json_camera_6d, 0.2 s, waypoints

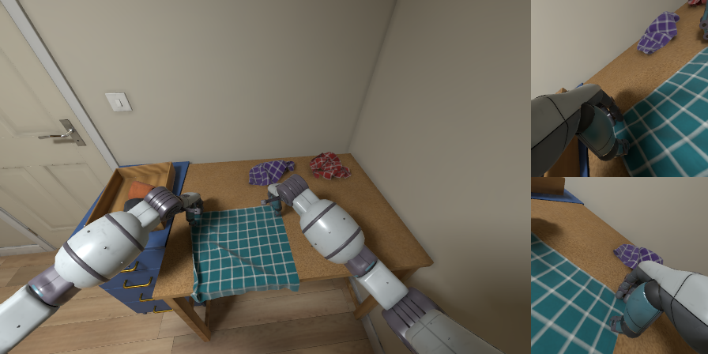R 43 136 883, 0 75 66, -23 -65 73, 40, tips 22 28 153, 30 88 154, 6 88 154. L -293 170 844, -1 75 67, -1 67 -75, 40, tips 21 -28 153, 30 -88 155, 5 -88 154. Base. Head -6 41. Camera 1507, 0 -75 -66
{"right": {"position": [0.043, 0.136, 0.883], "rotation": [-0.974, 0.152, -0.166, -0.225, -0.647, 0.728], "gripper": 0.040, "thumb": [0.022, 0.028, 0.153], "index": [0.030, 0.088, 0.154], "middle": [0.006, 0.088, 0.154]}, "left": {"position": [-0.293, 0.170, 0.844], "rotation": [1.000, 0.013, -0.004, -0.012, 0.665, -0.746], "gripper": 0.040, "thumb": [0.021, -0.028, 0.153], "index": [0.030, -0.088, 0.155], "middle": [0.005, -0.088, 0.154]}, "base": [0.000, 0.000, 0.000], "head": [-0.101, 0.720]}

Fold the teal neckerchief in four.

{"right": {"position": [0.043, 0.138, 0.884], "rotation": [-0.974, 0.152, -0.166, -0.225, -0.647, 0.728], "gripper": 0.040, "thumb": [0.022, 0.028, 0.153], "index": [0.030, 0.087, 0.154], "middle": [0.006, 0.088, 0.154]}, "left": {"position": [-0.293, 0.171, 0.845], "rotation": [1.000, 0.013, -0.004, -0.012, 0.665, -0.746], "gripper": 0.040, "thumb": [0.021, -0.027, 0.153], "index": [0.030, -0.088, 0.154], "middle": [0.006, -0.088, 0.154]}, "base": [0.000, 0.000, 0.000], "head": [-0.102, 0.720]}
